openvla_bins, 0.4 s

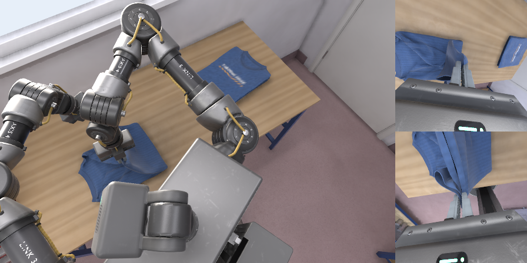R -264 94 778, -6 54 84, 85 -42 32, 6. L -382 -67 854, 29 13 95, 79 -59 -16, 4. Base. Camera 1021, -2 -41 -91

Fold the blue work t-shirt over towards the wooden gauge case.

130 127 128 128 128 128 15 130 126 129 127 128 130 0 128 128 128
